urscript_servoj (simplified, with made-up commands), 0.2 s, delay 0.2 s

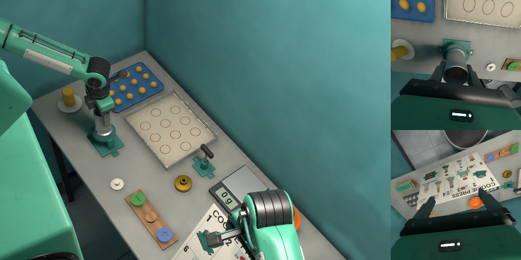R joints 65 50 -73 124 -104 97 -109, 459 -199 398, 0 0 -100, 0 100 0, 110. L joints 2 69 -38 106 57 -65 -144, 384 464 143, 0 0 -100, 8 -100 0, 52. Torso joints 896. Base. Camera 131 -398 1281, 35 48 -80, 87 -48 9
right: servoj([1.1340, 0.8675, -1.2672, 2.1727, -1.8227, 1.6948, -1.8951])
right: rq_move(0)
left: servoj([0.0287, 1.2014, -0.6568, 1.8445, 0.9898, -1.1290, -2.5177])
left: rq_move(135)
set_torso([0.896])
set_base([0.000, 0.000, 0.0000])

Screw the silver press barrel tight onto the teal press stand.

left: servoj([0.0284, 1.2032, -0.6567, 1.8420, 1.0003, -1.1209, -2.5368])
left: rq_move(105)
set_base([0.000, 0.000, -0.0001])
